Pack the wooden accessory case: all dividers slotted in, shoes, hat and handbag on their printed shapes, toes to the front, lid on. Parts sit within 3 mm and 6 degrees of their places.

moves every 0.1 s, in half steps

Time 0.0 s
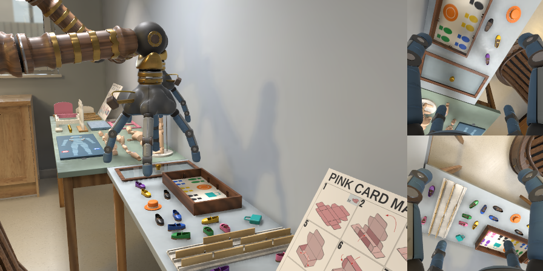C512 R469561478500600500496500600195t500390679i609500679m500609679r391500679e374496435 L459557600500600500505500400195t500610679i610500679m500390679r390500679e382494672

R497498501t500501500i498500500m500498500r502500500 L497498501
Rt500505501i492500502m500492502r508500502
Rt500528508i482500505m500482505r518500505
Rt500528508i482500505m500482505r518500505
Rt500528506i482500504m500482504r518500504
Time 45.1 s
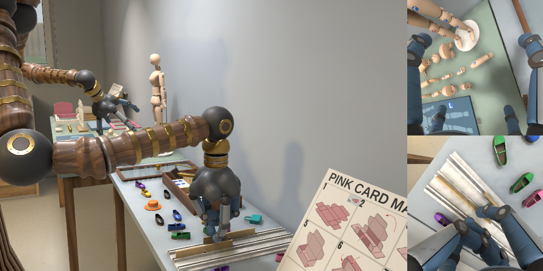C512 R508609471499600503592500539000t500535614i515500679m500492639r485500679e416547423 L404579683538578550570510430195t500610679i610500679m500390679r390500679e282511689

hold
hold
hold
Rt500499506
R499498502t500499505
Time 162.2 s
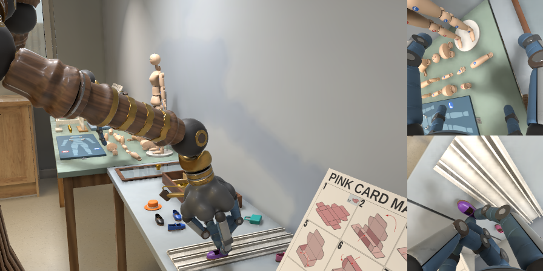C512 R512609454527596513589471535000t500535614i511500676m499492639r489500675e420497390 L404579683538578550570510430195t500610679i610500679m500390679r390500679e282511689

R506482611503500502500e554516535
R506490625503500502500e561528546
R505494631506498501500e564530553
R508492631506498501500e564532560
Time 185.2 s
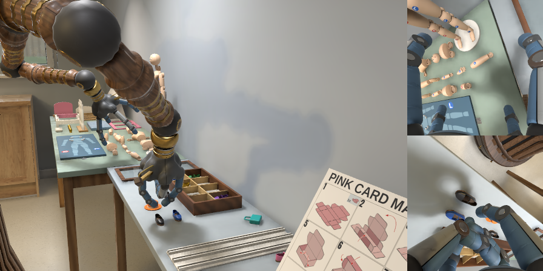C512 R467609522488594532475466590000t500535614i515500679m500492639r485500679e452491412 L404579683538578550570510430195t500610679i610500679m500390679r390500679e282511689

Rt500499506i503500499r497500500
Rt500500507
Rt500500508
hold
hold
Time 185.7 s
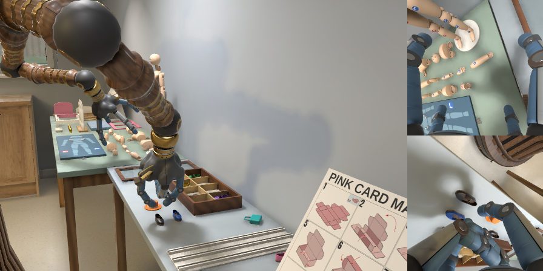C512 R468609522488594532475466590000t500535614i520500679m500492639r481500679e452491412 L404579683538578550570510430195t500610679i610500679m500390679r390500679e282511689

hold
R498506496500492500500t500499505
R498516492500486500500m500492488
R496524491500482500500
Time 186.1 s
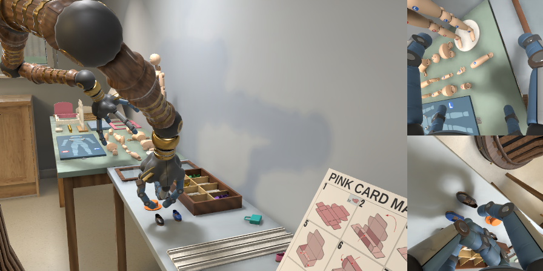C512 R467610522487594532471466589000t500535614i520500679m500492639r481500679e453491413 L404579683538578550570510430195t500610679i610500679m500390679r390500679e282511689

R496530491500480500500t500499506
R495526497500486500500t500500507e514508520
R496520502500494500500
R495514504
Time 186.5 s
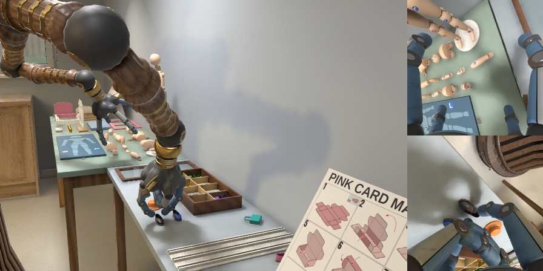C512 R467616521483594530461465585000t500535614i520500679m500492639r481500679e455493416 L404579683538578550570510430195t500610679i610500679m500390679r390500679e282511689

R495510501
hold
Rt500499506
Rt500499505
R500500500
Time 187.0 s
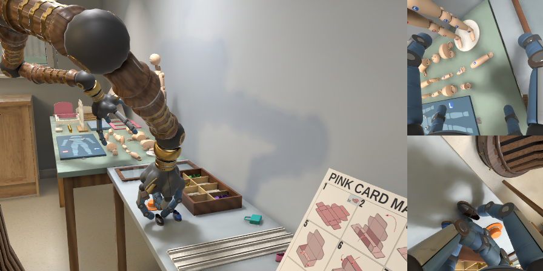C512 R466618521483594530461466585000t500535614i520500679m500492639r481500679e455494416 L404579683538578550570510430195t500610679i610500679m500390679r390500679e282511689

Rt500499506i493500499r507500499
Rt500500507i484500491r516500491
Ri484500491r516500491
Ri485500490r515500490
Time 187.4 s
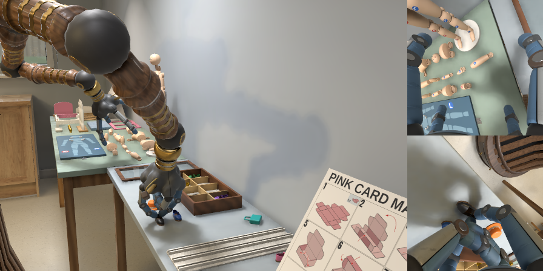C512 R466618521483594530461466585000t500535614i511500675m500492639r489500675e455494417 L404579683538578550570510430195t500610679i610500679m500390679r390500679e282511689

Ri485500490r515499490
hold
Rt500499506
Rt500499505
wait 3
R498496499
R499492497
